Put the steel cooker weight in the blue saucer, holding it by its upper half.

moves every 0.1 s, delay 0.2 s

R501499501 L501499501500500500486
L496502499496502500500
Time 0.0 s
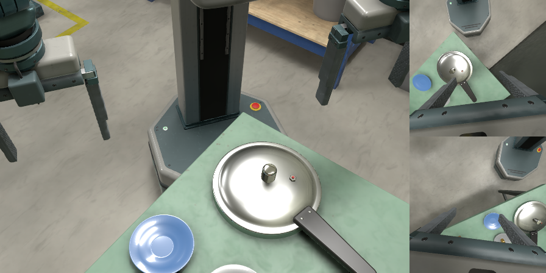C551 R444621344500600500595500530128e398537414 L564618370500600500595500530128e627564425

L488508495491505499474
R500498502 L475517491486508498500
R500498502 L462525487484509498486
L453532484483510498500
L450536483482510498486
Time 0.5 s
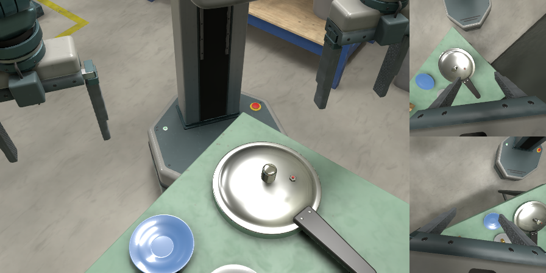C551 R444621344500600500595500530128e398537414 L559622367501599490597501525087e627565425

L451538483482510498500
L454540484482509498486
L460538486482509498500
L468536488482510498500
L478529491482510498500
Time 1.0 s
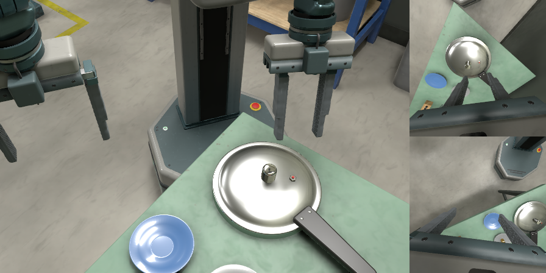C551 R444621344500600500595500530128e398537414 L539638360502594465599502510058e617572417

L488523494483510498500
L495513497486508499500
L498506499
hold
hold
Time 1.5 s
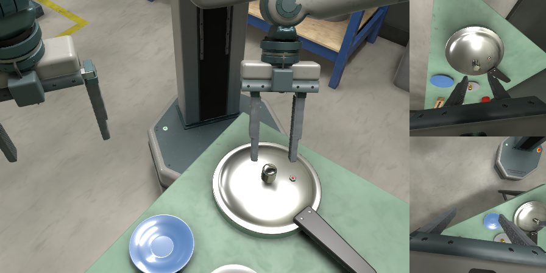C551 R444621344500600500595500530128e398537414 L531649356498583444600500497058e613579414

hold
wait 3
L502498502
L502498503
hold
hold
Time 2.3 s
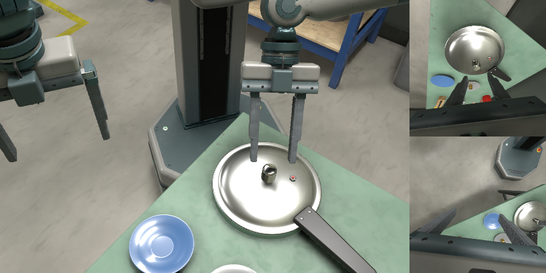C551 R444621344500600500595500530128e398537414 L531649356497582443600500496058e614580414

hold
L500506501
L500514500
L500521500
L500523500500500500486
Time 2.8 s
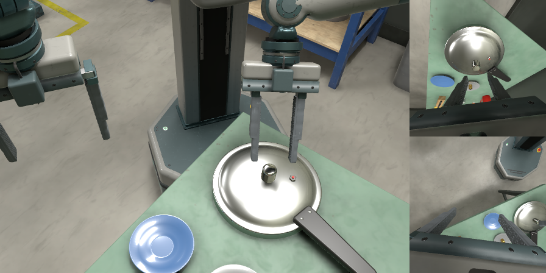C551 R444621344500600500595500530128e398537414 L531650356498582443600500496058e614580414

L500519501
L500514501
L500507501499500500500
hold
hold
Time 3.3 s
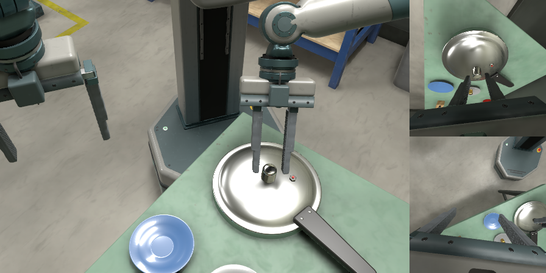C551 R444621344500600500595500530128e398537414 L531658356498582443600500496044e614585413

L501499501500500500460
L501499501500500500460
L501499501500500500460
L501499501500500500490
L501498501500500500490
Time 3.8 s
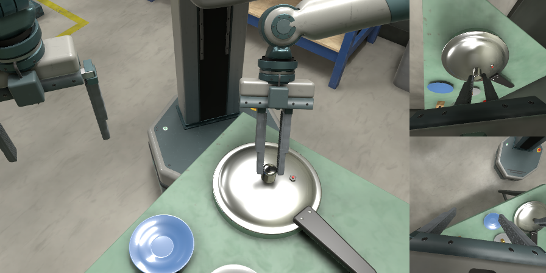C551 R444621344500600500595500530128e398537414 L531659356498582443600500496027e614586413

L501494501500500500490
L500488501
L500480502
L500474502
L501474502
L501478501
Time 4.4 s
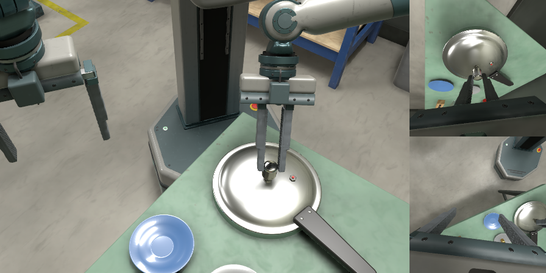C551 R444621344500600500595500530128e398537414 L531655356498582443600500496027e614584413

L501486501
hold
hold
hold
L490498495499506500500
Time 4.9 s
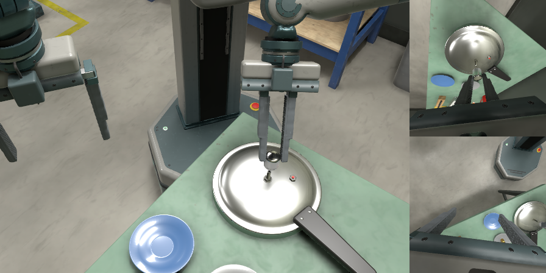C551 R444621344500600500595500530128e398537414 L531648356498582443600500496027e614579414

L478498488499513500500
L461499477500518500500
L449499469500519500500
L441498464500519500500
L438498463499519501500
L438499463499519501500
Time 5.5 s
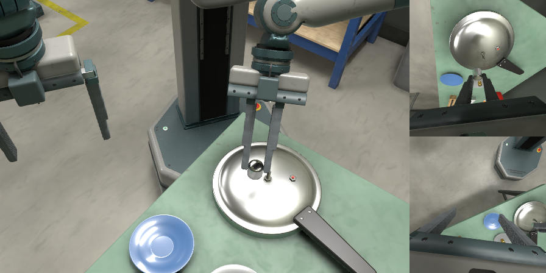C551 R444621344500600500595500530128e398537414 L520648349488582444598500479027e608581412

L439503463499519501500
L441508464498519501500
L444516466498519501500
L454525473498519501500
L465530481499518501500
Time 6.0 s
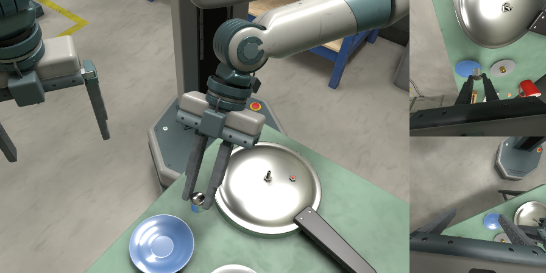C551 R444621344500600500595500530128e398537414 L494649333473583450588500453027e587587406

L479528490499518501500
L489522497499518501500
L496513501499513500500
hold
L500500502
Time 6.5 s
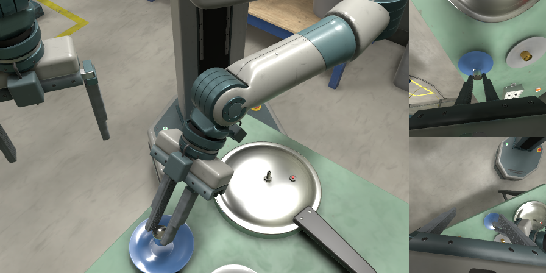C551 R444621344500600500595500530128e398537414 L479661324460582459572500431027e574599405

hold
hold
hold
L501504502
L501508502
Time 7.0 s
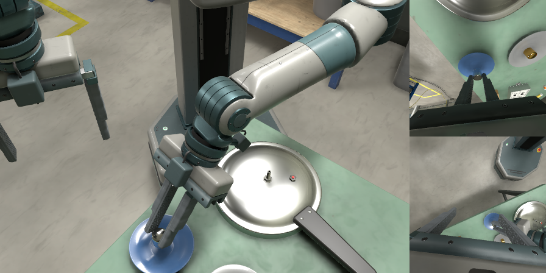C551 R444621344500600500595500530128e398537414 L479662325458582461568500426027e573601405

L501512502
L501511502
L501509502
L501507502
hold
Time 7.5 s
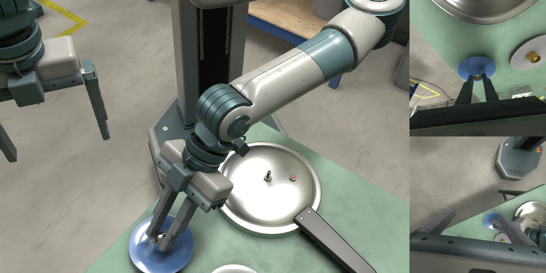C551 R444621344500600500595500530128e398537414 L479667325458582461568500426027e573604405

hold
hold
hold
L501500501500500500515
hold
hold
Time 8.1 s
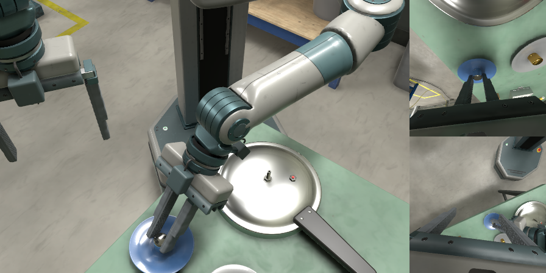C551 R444621344500600500595500530128e398537414 L479668325458582461568500426027e573605405

hold
L501496502500500500528
L501487502
L501475502500500500529
L501460501
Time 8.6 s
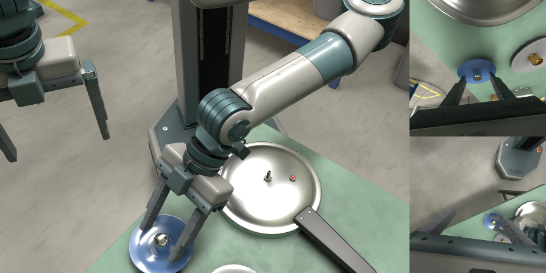C551 R444621344500600500595500530128e398537414 L479668325458582461568500426070e573605405

L500451501500500500529
L501453501
L500463501
L501479502
hold
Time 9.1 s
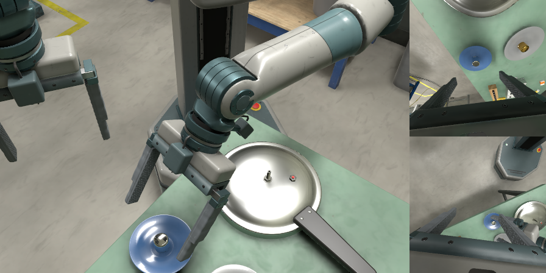C551 R444621344500600500595500530128e398537414 L479652325458582461568500426128e574596405

hold
L501498501
hold
hold
hold
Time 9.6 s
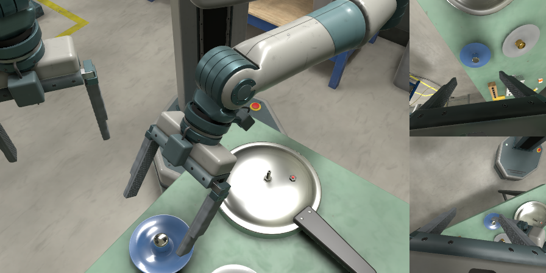C551 R444621344500600500595500530128e398537414 L479649325458582461568500426128e574593405

hold
hold
hold
hold
hold
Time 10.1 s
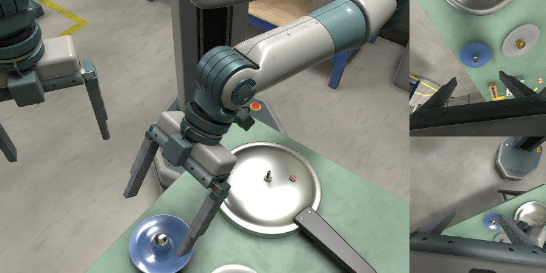C551 R444621344500600500595500530128e398537414 L479648325458582461568500426128e574593405

done
